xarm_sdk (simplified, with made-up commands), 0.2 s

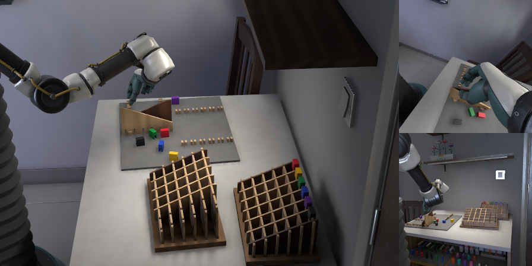R 492 -234 140, -30 27 -91, 57 82 6, 16, tips 15 31 124, 23 62 125, 7 62 125, -10 40 66, -21 39 59. Base. Camera -382 -1710 1067, 52 67 -53, 79 -62 -1
arm.set_servo_cartesian([492.4, -234.1, 139.8, 176.5, -23.7, 146.5])
arm.set_gripper_position(138)
arm.move_thumb(15.1, 31.5, 124.3)
arm.move_index(23.4, 62.0, 125.0)
arm.move_middle(6.8, 62.0, 125.5)
arm.move_ring(-9.6, 40.5, 65.9)
arm.move_little(-21.0, 39.0, 59.4)
base.move(0.0, 0.0, 0.0)

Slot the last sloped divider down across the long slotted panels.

arm.set_servo_cartesian([491.8, -233.1, 134.7, 176.5, -23.4, 147.8])
arm.set_gripper_position(141)
arm.move_thumb(15.7, 30.7, 124.4)
arm.move_ring(-9.7, 40.6, 65.5)
arm.move_little(-20.8, 38.9, 59.5)
base.move(0.1, 0.1, 0.0)
